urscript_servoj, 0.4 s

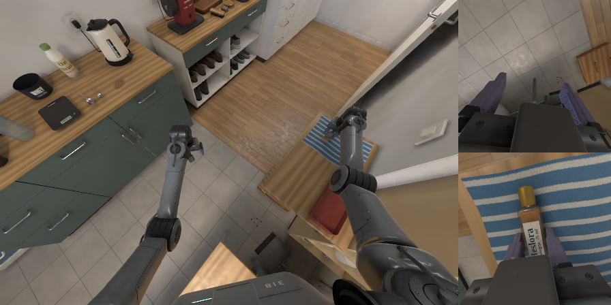R joints 38 26 26 38 4 -72 13, 554 -660 26, 13 -16 -98, -79 -61 0, 38. L joints 24 -5 -12 74 2 -98 12, 560 125 41, 0 0 -100, 0 -100 0, 94. Torso joints 599. Base. Camera 217 -10 788, 38 -7 -92, -18 -98 0
servoj([0.6665, 0.4572, 0.4612, 0.6625, 0.0643, -1.2484, 0.2225]) # right
rq_move(151) # right
servoj([0.4263, -0.0943, -0.2166, 1.2830, 0.0346, -1.7187, 0.2017]) # left
rq_move(0) # left
set_torso([0.599])
set_base([0.000, 0.000, 0.0000])

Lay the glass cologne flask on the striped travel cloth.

servoj([0.6690, 0.4573, 0.4602, 0.6549, 0.0637, -1.2448, 0.2224]) # right
rq_move(78) # right
set_base([0.000, 0.000, -0.0003])
